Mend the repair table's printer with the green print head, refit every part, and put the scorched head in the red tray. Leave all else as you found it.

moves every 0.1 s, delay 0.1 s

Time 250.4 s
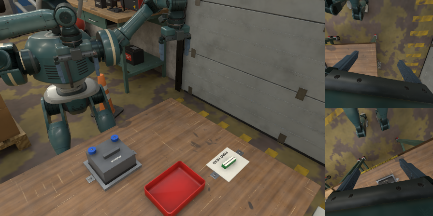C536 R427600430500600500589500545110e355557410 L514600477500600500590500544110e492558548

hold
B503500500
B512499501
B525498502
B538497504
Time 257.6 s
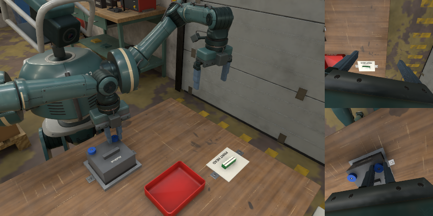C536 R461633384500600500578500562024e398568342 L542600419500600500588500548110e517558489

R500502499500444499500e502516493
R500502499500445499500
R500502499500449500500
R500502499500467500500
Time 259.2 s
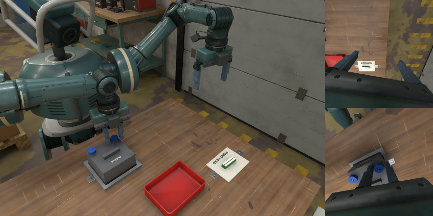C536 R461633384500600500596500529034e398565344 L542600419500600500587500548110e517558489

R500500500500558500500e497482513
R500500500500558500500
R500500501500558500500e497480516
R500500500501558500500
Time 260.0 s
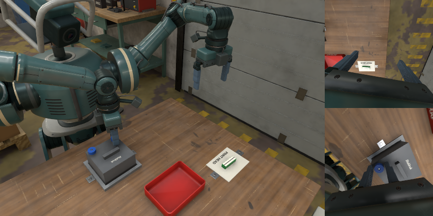C536 R461633384500600500527500404034e396551356 L542600419500600500587500548110e517558489

R500500500500558500500
R500500501500558500500
R500499501501558500500e501485529
R500500500501557500500e501488524
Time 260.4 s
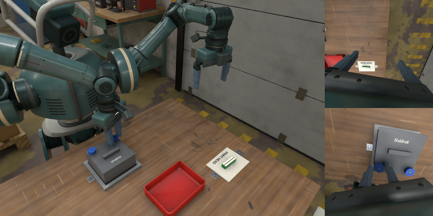C536 R461633384500600500438500422034e396542369 L542600418500600500588500548110e517558489

R500500500500558501500e501495512
R500500500500558501500e501499504
R500500500500558500500e500500500
R500500500500558500500e500500499
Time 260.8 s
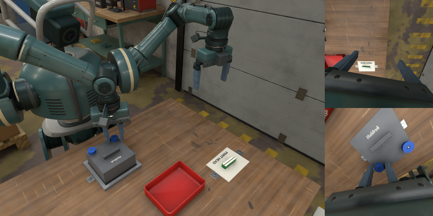C536 R461633384500600500400500494034e396540373 L542600419500600500588500548110e517558489

R500500500501558500500e500500500
R500500499501550500485e500500501
R500500500500510500500
R500500500500466500500
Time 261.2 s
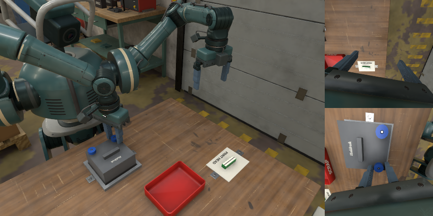C536 R461633384500600500413500549024e396541372 L542600419500600500588500548110e517558489

R500501500500443500500
R500501499500439500500
R500501499499439500500
R500501499499439499500
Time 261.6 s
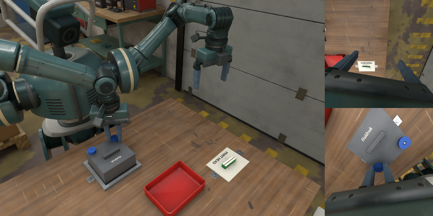C536 R461633384499600500403500478023e396546363 L542600419500600500587500548110e517558489

R500501499500439499500
R500501500500439500500
R500501500500439500500
R500501500500439500500
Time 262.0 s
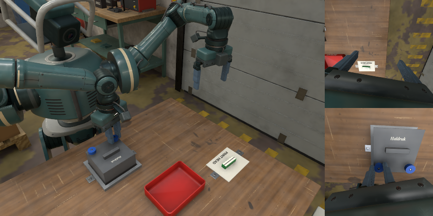C536 R461633384500600500456500410023e396554352 L542600419500600500588500548110e517558489

R500501500500439500500
R500501500500439500500e503519486
R500501500500439500500
R500501500500439500500
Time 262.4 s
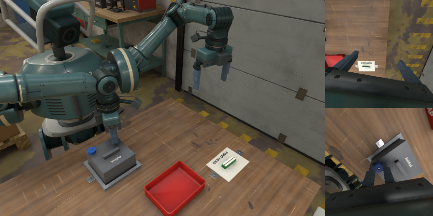C536 R461633384500600500551500414023e398565344 L542600419500600500588500548110e517558489

R500501500500439500500
R500501500500439500500e503517492
R500501500500439500500
R500501500500438500500
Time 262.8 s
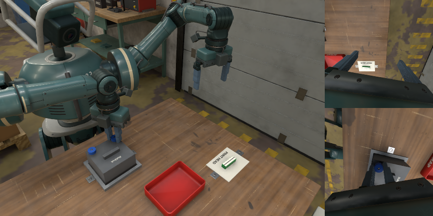C536 R461633384500600500599500485023e399573340 L542600419500600500587500548110e517558489

R500501500500438500500
R500501500500439500500e503515495
R500501500500439500500
R500501500500439500500
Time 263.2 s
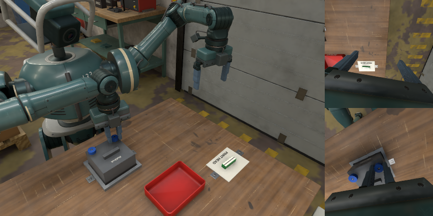C536 R461633384500600500574500568023e401580338 L542600419500600500587500548110e517558489

R499501500500439500500
R499501500500439500500
R499501500500439500500e503511498
R499501500500442500500
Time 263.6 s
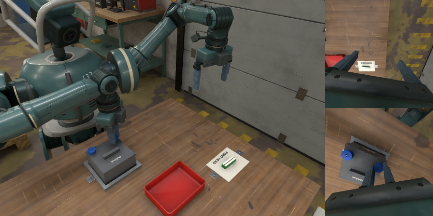C536 R461633384500600500506500600023e402585337 L542600419500600500587500548110e517558489

R499501500500463500500
R499501500500486500500
hold
hold
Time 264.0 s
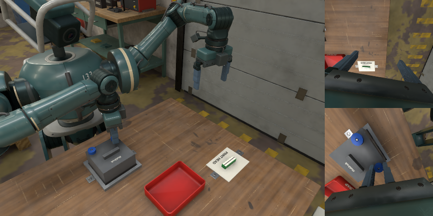C536 R461632384500600500462500593023e403588336 L542600419500600500587500548110e517558489

R500501500500524500510
R500500500500549500500
R500499500501560500500e496486502
R500500500500561500500
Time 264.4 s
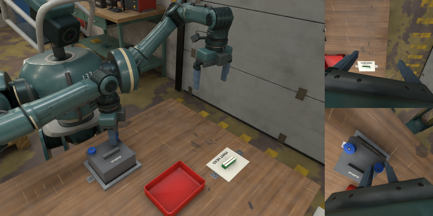C536 R461633384500600500506500600033e403586336 L542600418500600500588500548110e517558489

R500500500500561500500
R500500501500560500500e497485504
R500500500501560500500
R500500500501561500500
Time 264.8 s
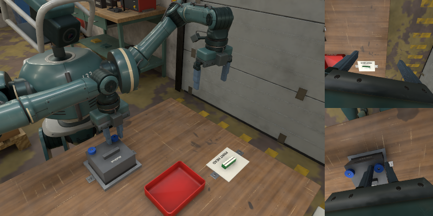C536 R461633384500600500586500550033e401578338 L542600419500600500588500548110e517558489

R500500500501561500500e496483506
R500499500500561500500
R500500500500561500500
R500500500500560500500
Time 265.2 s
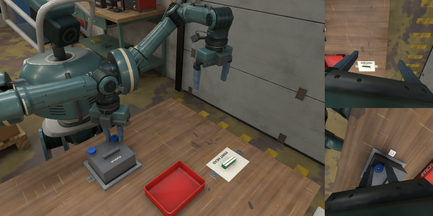C536 R461633384500600500593500464033e399571341 L542600419500600500587500548110e517558489

R500500500500560500500e497481510
R500500500500560500500
R500500500501561500500
R500500500501560500500e497480513
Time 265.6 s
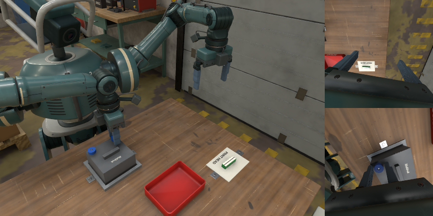C536 R461633384500600500533500405033e398564345 L542600419500600500587500548110e517558489

R500500500500560501500
R500500500500561501500
R500500500500561500500
R500500500500560500500e497479520
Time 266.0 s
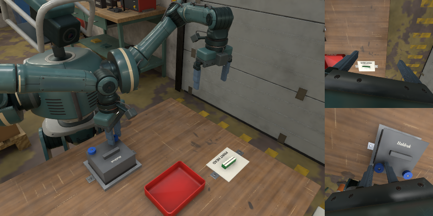C536 R461633384500600500448500415033e397555351 L542600419500600500587500548110e517558489

R500500501500560500500
R500500500500561500500
R499500500500560500500
R499500500501560501500
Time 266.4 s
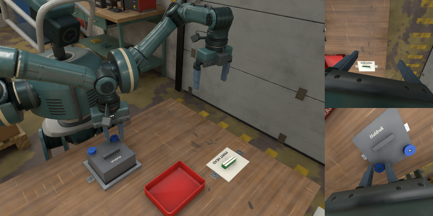C536 R461633384500600500401500486033e396547361 L542600418500600500588500548110e517558489

R500500500501560501500
R501500500500552500486e501485528
R500499500500511500500
R500499501500467500500
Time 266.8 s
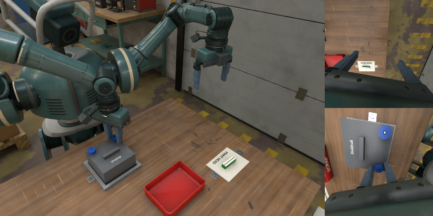C536 R461633384500600500413500549025e396542369 L542600419500600500587500548110e517558489

R500500499500444500500
R500500499500439499500
R500500499500439499500
R500500500500439500500
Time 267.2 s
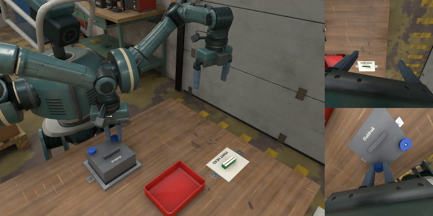C536 R461633384500600500404500473023e396547360 L542600419500600500587500548110e517558489

R501500500500439499500
R501500500500439499500e501519481
R500500500500439499500
R500500500500439499500
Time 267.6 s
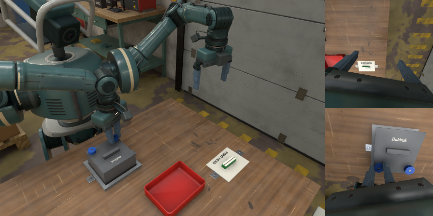C536 R461633384499600500460500408023e397556351 L542600419500600500588500548110e517558489

R500500500500438499500
R501500500500438500500
R500500500500439500500e503518489
R500500500500440500500
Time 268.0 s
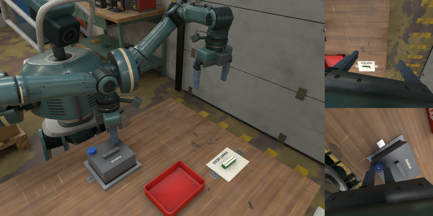C536 R461633384500600500556500417023e398566343 L542600419500600500588500548110e517558489

R500500500500439500500
R500500500500439500500
R500500500500439500500e503516493
R500500500500439500500
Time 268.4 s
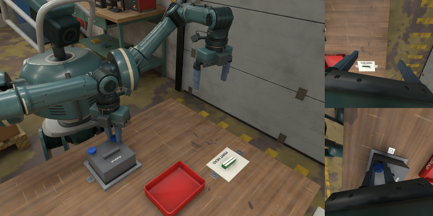C536 R461633384500600500598500480023e399572340 L542600419500600500587500548110e517558489

R500500500500439500500
R500500500500439500500
R500500500500439500500e503513496
R500500500500438500500
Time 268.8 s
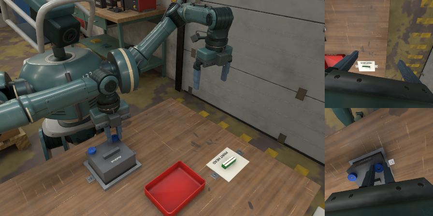C536 R461632384500600500578500563023e401579338 L542600419500600500587500548110e517558489

R500500500500438500500
R500500500500439500500
R500500500500439500500
R500500500500443500500
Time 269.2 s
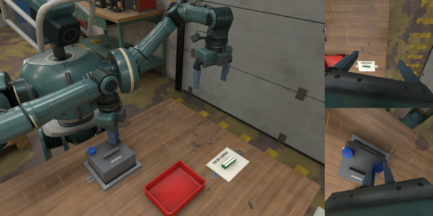C536 R461632384500600500500500600023e402585336 L542600419500600500587500548110e517558489

R500500500500463500500
hold
R500500500500497500500
hold
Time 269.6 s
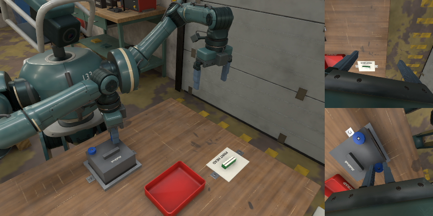C536 R461632384500600500457500590023e403589336 L542600419500600500587500548110e517558489

hold
R500500500500525500510e498492501
R500500500500550500500
R500500500500560500500
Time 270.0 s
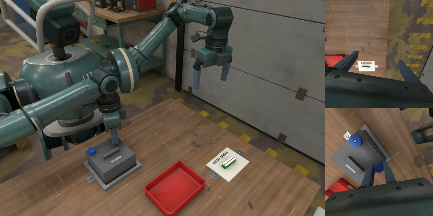C536 R461632384500600500490500600033e403586336 L542600419500600500588500548110e517558489

R500500500500561500500
R499500500501561500500e495485502
R500500500501561500500
R500500500500561500500
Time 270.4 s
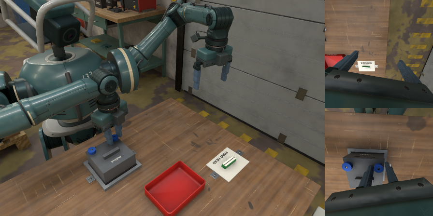C536 R461632384500600500562500578033e402582337 L542600419500600500588500548110e517558489

R500500500500561500500
R500499500500561500500e496483506
R500500500500562500500
R500500500500561500500
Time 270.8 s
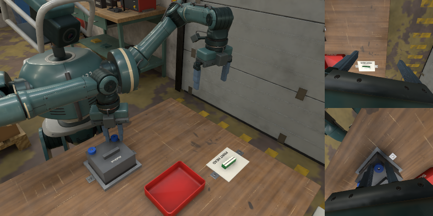C536 R461632384500600500600500501033e400576339 L542600419500600500587500548110e517558489

R500500500501561500500e496482507
R500500500501561500500
R500500500500561500500
R500500500500561500500
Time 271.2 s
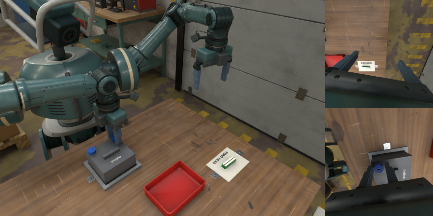C536 R461633384500600500564500423033e398568342 L542600419500600500588500548110e517558489

R500499500500561500500e496479514
R500500500500560500500
R500500500500561500500
R500500500501561500500e498479517
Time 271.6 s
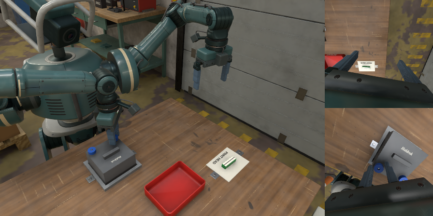C536 R461633384500600500470500405033e397558349 L542600419500600500587500548110e517558489

R500500500501561500500
R500500501500561500500
R500500501500561501500
R500499500501561501500
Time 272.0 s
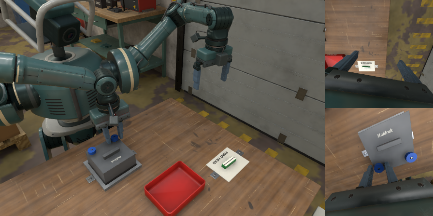C536 R461633384500600500407500463033e396549357 L542600419500600500587500548110e517558489

R500499500501561500500e499481528
R500500500500560500500
R500500501500552500486
R500500500500512500500
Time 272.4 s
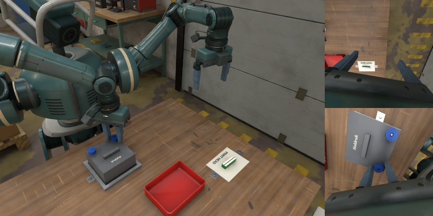C536 R461633384500600500411500545031e396542369 L542600419500600500587500548110e517558489

R500500500500467500500
R500500499500443500500
R500500499500439500500
R501500499499439500500
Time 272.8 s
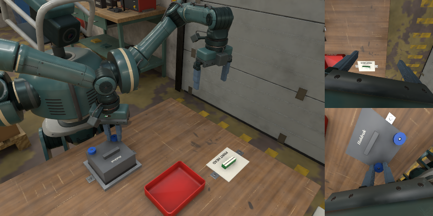C536 R461633384500600500401500483023e396548360 L542600419500600500587500548110e517558489

R501500500500439499500
R500500500500439499500
R500500500500439499500
R500500500500439500500e502519483
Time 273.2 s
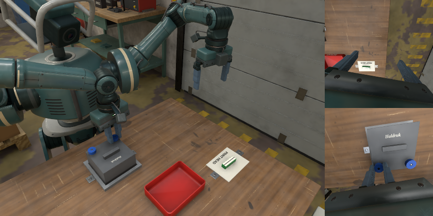C536 R461633384500600500442500419023e396554352 L542600419500600500588500548110e517558489

R500500500500439500500
R500500500500439499500
R500500500500439499500
R500500500500439500500e503518489
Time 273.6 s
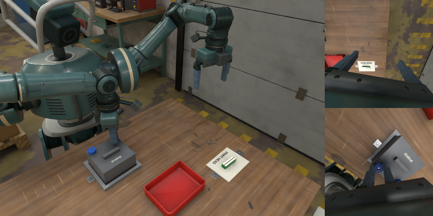C536 R461632384500600500537500407023e398565344 L542600419500600500587500548110e517558489

R500500500500439500500
R500500500500439500500
R500500500500439500500
R500500500500439500500
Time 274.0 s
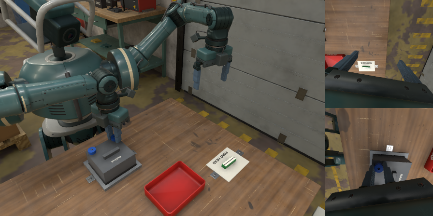C536 R461632384500600500595500470023e399573340 L542600419500600500588500548110e517558489

R500500500500439500500e503514495
R500500500500439500500
R500500500500439500500
R500500500500439499500
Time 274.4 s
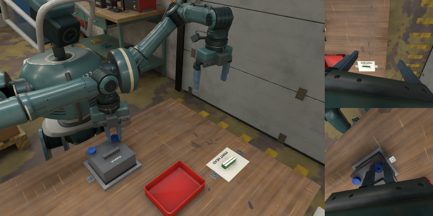C536 R461632384500600500589500545023e401578338 L542600419500600500588500548110e517558489

R500500500500439499500
R500500500500438500500
R500500500500438500500e503509499
R500500500500439500500
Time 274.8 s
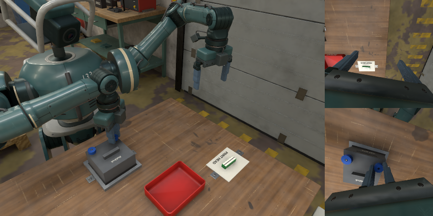C536 R461632384500600500510500599023e403585336 L542600419500600500587500548110e517558489

R500500500500443500500
R500500500500464500500
R500500500500486500500
hold
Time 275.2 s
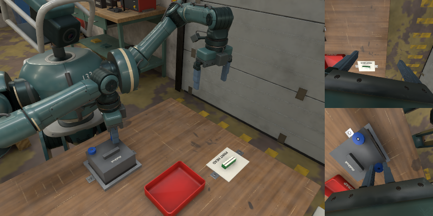C536 R461632384500600500457500590023e403588336 L542600419500600500587500548110e517558489

hold
R500500500500524500510
R500500500500549500500
R500500500500560500500
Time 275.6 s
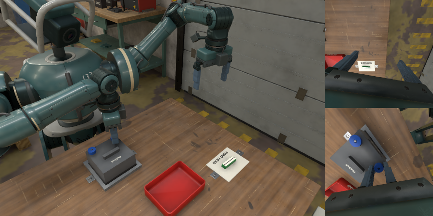C536 R461632384500600500479500598031e403588336 L542600419500600500587500548110e517558489

R500500500500561500500
R500500500500561500500e495484502
R500500500500561500500
R500500500500561500500
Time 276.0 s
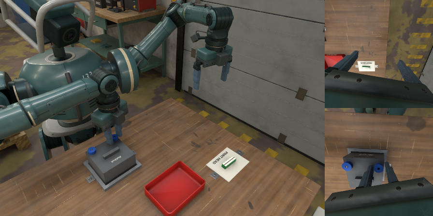C536 R461632384500600500570500571033e401581337 L542600419500600500588500548110e517558489

R500500500500561500500
R500500500501562500500e495483505
R500500500500562500500
R500499500500561500500
